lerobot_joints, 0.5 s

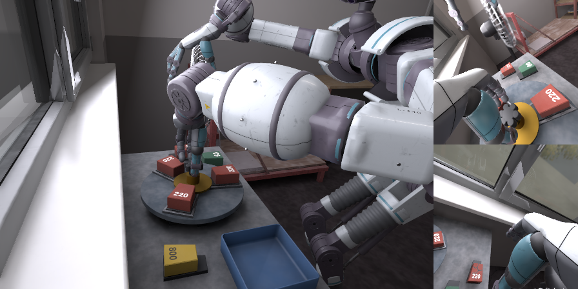R joints 126 32 -79 120 64 -97 84, 657 24 301, 0 0 -100, 100 0 0, 119, tips 21 -14 152, 30 130 154, 6 130 155. L joints 102 74 -74 113 107 -59 -38, 626 301 130, -1 0 -100, -34 94 0, 60, tips 22 -17 153, 30 -98 155, 5 -97 155. Torso joints 397. Camera 549 963 484, 2 -91 -41, -100 -5 6
{"right_j1.pos": 125.6, "right_j2.pos": 31.6, "right_j3.pos": -79.3, "right_j4.pos": 120.0, "right_j5.pos": 63.6, "right_j6.pos": -97.3, "right_j7.pos": 84.1, "right_grip.pos": 100, "right_thumb_x.pos": 21.3, "right_thumb_y.pos": -13.5, "right_thumb_z.pos": 151.9, "right_index_x.pos": 30.0, "right_index_y.pos": 129.6, "right_index_z.pos": 153.6, "right_middle_x.pos": 5.7, "right_middle_y.pos": 130.2, "right_middle_z.pos": 154.5, "left_j1.pos": 101.9, "left_j2.pos": 74.2, "left_j3.pos": -74.4, "left_j4.pos": 113.1, "left_j5.pos": 106.5, "left_j6.pos": -59.5, "left_j7.pos": -37.7, "left_grip.pos": 50, "left_thumb_x.pos": 21.6, "left_thumb_y.pos": -17.3, "left_thumb_z.pos": 153.1, "left_index_x.pos": 29.8, "left_index_y.pos": -97.7, "left_index_z.pos": 154.6, "left_middle_x.pos": 5.5, "left_middle_y.pos": -97.4, "left_middle_z.pos": 154.7, "t1.pos": 397.1}

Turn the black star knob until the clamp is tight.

{"right_j1.pos": 125.6, "right_j2.pos": 31.6, "right_j3.pos": -79.3, "right_j4.pos": 120.0, "right_j5.pos": 63.5, "right_j6.pos": -97.3, "right_j7.pos": 84.1, "right_grip.pos": 100, "right_thumb_x.pos": 21.3, "right_thumb_y.pos": -13.5, "right_thumb_z.pos": 151.9, "right_index_x.pos": 30.0, "right_index_y.pos": 129.5, "right_index_z.pos": 153.6, "right_middle_x.pos": 5.7, "right_middle_y.pos": 130.2, "right_middle_z.pos": 154.5, "left_j1.pos": 101.6, "left_j2.pos": 77.6, "left_j3.pos": -75.2, "left_j4.pos": 120.0, "left_j5.pos": 90.6, "left_j6.pos": -52.3, "left_j7.pos": -9.5, "left_grip.pos": 49, "left_thumb_x.pos": 21.6, "left_thumb_y.pos": -18.9, "left_thumb_z.pos": 153.1, "left_index_x.pos": 29.8, "left_index_y.pos": -97.6, "left_index_z.pos": 154.6, "left_middle_x.pos": 5.5, "left_middle_y.pos": -97.2, "left_middle_z.pos": 154.9, "t1.pos": 397.2}
